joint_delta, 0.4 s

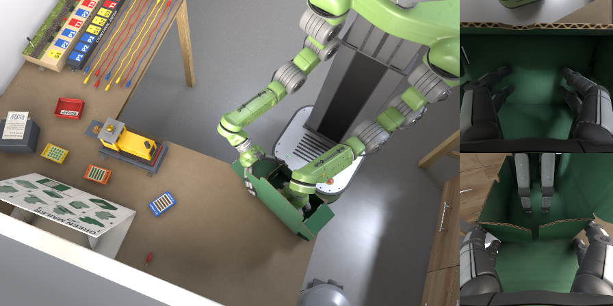R joints 15 -20 73 44 96 -117 45, 522 -97 847, 20 81 -55, 97 -24 0, 126, tips 18 -81 142, 18 80 142, -18 74 145, -18 -75 145. L joints -21 9 68 28 49 -133 -35, 552 19 837, 1 -1 -100, 24 97 0, 78, tips 18 47 146, 18 -47 147, -18 -47 147, -18 47 146. Torso joints 623. Base. Camera 1020 27 2281, -33 -19 -92, -55 84 2

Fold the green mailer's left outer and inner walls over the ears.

R511507488490529502483500t501500500i500499500m500504499r500495498 L500502488500493507495499t500500500i500501501m500500500r500502501
